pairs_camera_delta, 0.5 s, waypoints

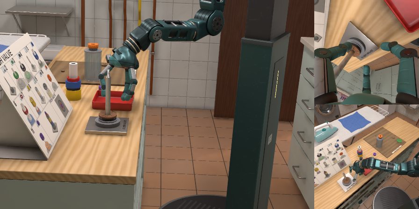R -126 -31 1721, -17 99 -2, 97 17 20, 76, tips 0 -46 152, 39 23 152, -41 23 152. Base. Camera 618, 4 -95 -32

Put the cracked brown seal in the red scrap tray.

position x=-20 y=+39 z=-37 rotation rx=-0.2 ry=+0.1 rz=+0.0 grip=+1 thumb thumb_x=+0 thumb_y=-1 thumb_z=+0 index index_x=+0 index_y=+0 index_z=+0 middle middle_x=-1 middle_y=+0 middle_z=+0 | base forward=+0 left=+0 turn_left=+0.0
